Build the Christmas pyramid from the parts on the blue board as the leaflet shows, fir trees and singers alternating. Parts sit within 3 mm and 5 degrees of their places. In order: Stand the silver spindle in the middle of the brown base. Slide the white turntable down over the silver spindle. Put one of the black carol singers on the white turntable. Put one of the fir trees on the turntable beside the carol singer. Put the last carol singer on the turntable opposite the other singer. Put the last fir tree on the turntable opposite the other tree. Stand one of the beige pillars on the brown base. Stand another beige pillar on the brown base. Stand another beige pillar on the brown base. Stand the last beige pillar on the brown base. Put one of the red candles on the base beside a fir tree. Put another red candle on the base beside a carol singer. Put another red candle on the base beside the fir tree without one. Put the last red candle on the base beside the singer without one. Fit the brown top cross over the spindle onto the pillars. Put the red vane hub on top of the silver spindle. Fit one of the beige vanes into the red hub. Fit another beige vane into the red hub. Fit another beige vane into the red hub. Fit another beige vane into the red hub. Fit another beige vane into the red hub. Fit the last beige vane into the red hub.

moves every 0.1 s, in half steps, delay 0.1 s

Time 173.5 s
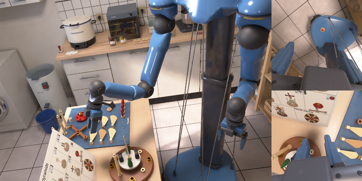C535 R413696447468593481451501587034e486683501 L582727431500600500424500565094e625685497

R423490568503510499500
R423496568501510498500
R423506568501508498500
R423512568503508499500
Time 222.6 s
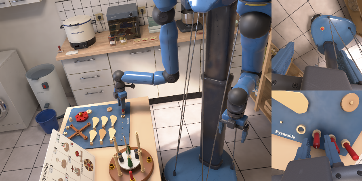C535 R441740539491599495449500586033e525683531 L582715431500600500424500565094e625673497

hold
R502498501500500500468
hold
hold
hold
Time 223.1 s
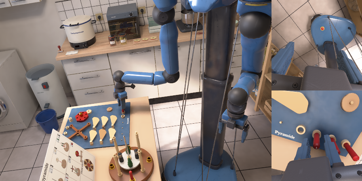C535 R441740539491599495449500586032e525683531 L582715431500600500424500565094e625673497

hold
hold
hold
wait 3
R498482499
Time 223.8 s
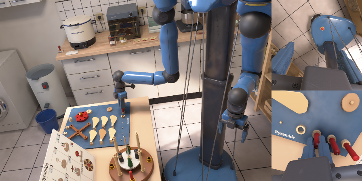C535 R441740539491599495449500586013e525683531 L582715431500600500424500565094e625673497

R499466497
R499460493500498500500
R498460484500494500500
R498460462498488499500
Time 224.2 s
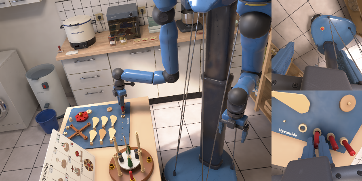C535 R441734538491599495449500586013e525683531 L582715431500600500424500565094e625673497

R496460437498480499500
R492456420500476500500
R491452413499472502500
R492448411498470505500
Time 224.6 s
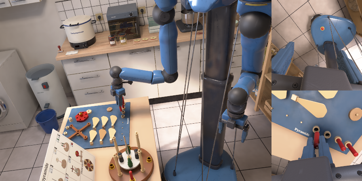C535 R440725526492599494438499578013e523683532 L582715431500600500424500565094e625673497

R491448408496472509500
R491450408496472509500
R491450408496470509500
R488452405494470513500
